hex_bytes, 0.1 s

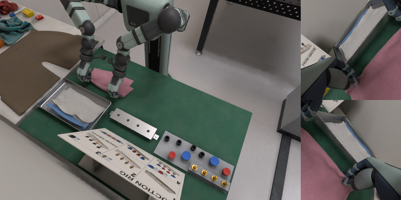R -348 776 611, 1 100 1, -50 1 -87, 0, tips 13 30 105, 17 43 103, 4 42 101, -9 41 98. L -192 776 517, 0 100 0, 50 0 87, 0, tips 13 -32 105, 18 -43 103, 4 -41 102, -9 -40 98. Base. Camera 802, -1 85 52, 100 1 0

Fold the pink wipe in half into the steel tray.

800800800800800800FC87F47C280681187B8247F387B83F7F38758348017F3801800800800FE67FF84880380579582C7EF79B8367F078B832800800800
